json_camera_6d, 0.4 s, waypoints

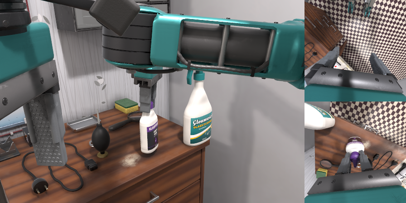R -13 11 728, -4 92 38, -33 35 -88, 29. L -105 69 204, 4 93 36, -11 36 -93, 94. Camera 426, -4 -93 -36
{"right": {"position": [-0.013, 0.011, 0.728], "rotation": [0.943, 0.164, -0.288, -0.329, 0.346, -0.879], "gripper": 0.029}, "left": {"position": [-0.105, 0.069, 0.204], "rotation": [0.993, 0.006, -0.117, -0.112, 0.358, -0.927], "gripper": 0.094}}

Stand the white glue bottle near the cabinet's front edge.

{"right": {"position": [-0.013, 0.016, 0.730], "rotation": [0.943, 0.165, -0.289, -0.329, 0.347, -0.878], "gripper": 0.021}, "left": {"position": [-0.105, 0.069, 0.204], "rotation": [0.993, 0.007, -0.117, -0.112, 0.358, -0.927], "gripper": 0.094}}
